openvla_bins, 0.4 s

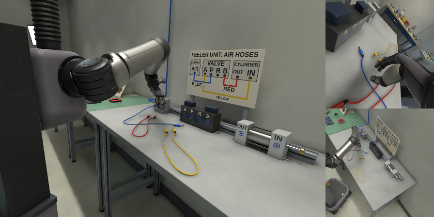R -14 -7 913, 1 96 29, 42 26 -87, 22, tips 12 22 105, 20 57 106, 6 56 105, -8 34 56. Base. Camera 319, 5 -97 -26

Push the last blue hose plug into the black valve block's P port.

173 152 115 124 213 151 68 128 128 128 128 128 128 128 128 128 128 128 128 128 128 128
